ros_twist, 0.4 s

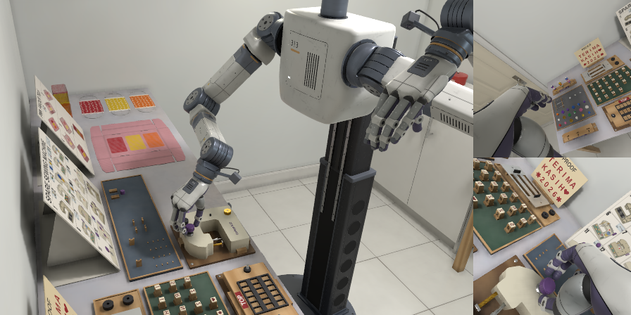R 492 5 82, 1 -1 -100, 98 18 1, 31, tips 15 24 125, 24 69 125, 6 70 126, -10 40 63, -22 39 58. L 320 472 535, 0 0 -100, -100 0 0, 96, tips 15 12 123, 21 -106 124, 4 -106 125, -13 -107 122, -28 -104 102. Base. Camera 939 921 859, -48 -74 -48, -85 53 4

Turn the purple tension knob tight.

right_twist: {linear: {x: -0.003, y: 0.000, z: -0.001}, angular: {x: -0.02, y: 0.03, z: 1.82}}
right_gripper: {position: 0.031}
right_thumb: {thumb_x: 0.000, thumb_y: 0.000, thumb_z: 0.000}
right_index: {index_x: 0.000, index_y: 0.000, index_z: 0.000}
right_middle: {middle_x: 0.000, middle_y: -0.003, middle_z: 0.000}
right_ring: {ring_x: 0.000, ring_y: 0.000, ring_z: 0.006}
right_little: {little_x: 0.000, little_y: 0.001, little_z: 0.002}
left_twist: {linear: {x: 0.000, y: 0.000, z: 0.000}, angular: {x: 0.00, y: 0.00, z: 0.00}}
left_gripper: {position: 0.096}
left_thumb: {thumb_x: 0.000, thumb_y: 0.000, thumb_z: 0.000}
left_index: {index_x: 0.000, index_y: 0.000, index_z: 0.000}
left_middle: {middle_x: 0.000, middle_y: 0.000, middle_z: 0.000}
left_ring: {ring_x: 0.000, ring_y: 0.000, ring_z: 0.000}
left_little: {little_x: 0.000, little_y: 0.000, little_z: 0.000}
cmd_vel: {linear: {x: 0.000, y: 0.000}, angular: {z: 0.000}}
